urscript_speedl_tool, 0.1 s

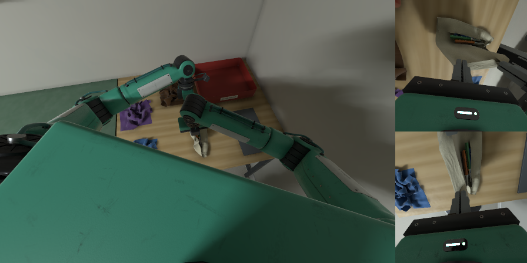R -19 610 317, -3 99 10, 98 0 19, 2. L -39 617 443, 6 95 -31, 16 -31 -94, 2. Base. Head 18 62. Camera 780, 0 88 47, 100 0 0

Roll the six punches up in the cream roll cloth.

speedl(in_tool([0.000, 0.000, 0.000, 0.00, 0.00, 0.00]), a=5) # right
rq_move(249) # right
speedl(in_tool([0.000, 0.000, 0.000, 0.00, 0.00, 0.00]), a=5) # left
rq_move(253) # left
set_base([0.000, 0.000, 0.00])
set_head([0.00, 0.00])
